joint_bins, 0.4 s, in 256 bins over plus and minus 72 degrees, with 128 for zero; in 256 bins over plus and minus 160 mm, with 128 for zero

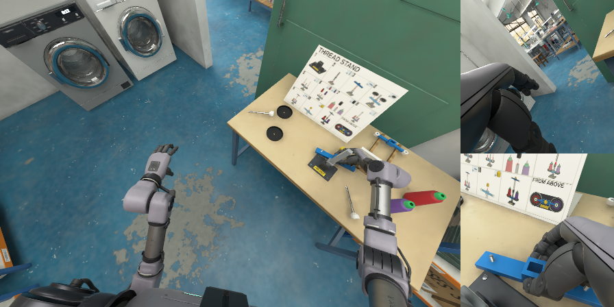R joints 20 35 72 56 -57 19, 584 -473 29, 13 55 -83, 92 -38 -10, 27, tips 15 26 125, 22 67 126, 5 67 126, -11 40 66, -27 38 60. L joints -22 2 137 -5 -53 5, 408 291 119, 43 6 -90, -90 -4 -43, 96, tips 15 12 123, 26 -105 124, 5 -106 125, -16 -106 122, -40 -102 103. Torso joints 369. Base. Head 9 67. Camera 218 9 739, 39 6 -92, 16 -99 0

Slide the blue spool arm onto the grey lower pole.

128 128 128 128 128 128 25 130 148 120 127 117 124 128 120 124 128 128 124 128 128 125 128 128 128 128 128 128 255 128 128 128 128 128 128 128 128 128 128 128 128 128 128 128 128 128 128 128 128 128
